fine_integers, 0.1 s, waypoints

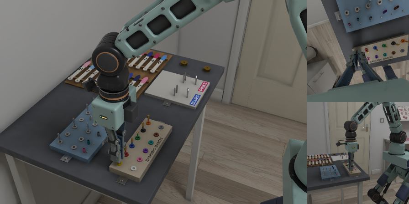R 502 39 53, 0 0 -100, -16 -99 0, 3. Base. Camera 272 603 686, 19 -77 -61, -96 -26 2
50218,3908,5310,31307,-2598,47,336,0,0,0

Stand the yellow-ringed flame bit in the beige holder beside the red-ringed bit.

50202,3909,5424,31312,-2471,81,1336,28,-1,0
